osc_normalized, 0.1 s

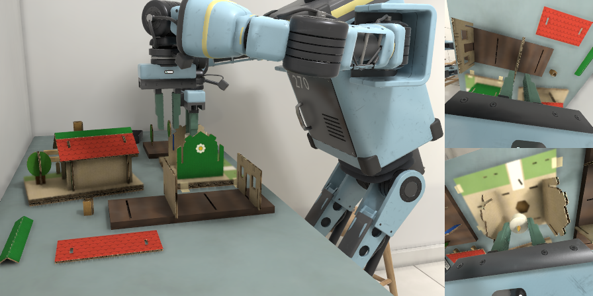R 440 -30 104, 0 -2 -100, -1 100 -2, 36. L 545 227 185, -1 0 -100, 100 1 -1, 20. Base. Camera 695 1144 361, -27 -93 -24, -96 28 1

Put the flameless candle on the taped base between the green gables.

[0.000, 0.007, -0.088, 0.000, 0.000, 0.000, 0.41, 0.000, 0.000, 0.000, 0.000, 0.000, 0.000, 0.64, 0.000, 0.000, 0.000]
